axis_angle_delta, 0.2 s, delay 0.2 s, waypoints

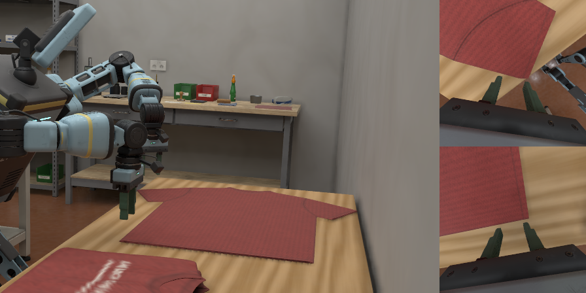R 558 -231 69, 0 0 -100, 2 -100 0, 45. L 458 275 69, 0 1 -100, -81 -58 0, 45. Base. Camera 1048 -1601 492, -18 97 -16, 98 19 5

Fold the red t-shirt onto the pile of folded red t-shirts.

right position: 0.4 -0.8 -1.0; rotation: -0.20 -0.98 -0.05 0.2; gripper: 4.4
left position: 0.1 -0.3 -0.6; rotation: -0.03 0.00 -1.00 1.7
base: 0.1 -0.1 0.0
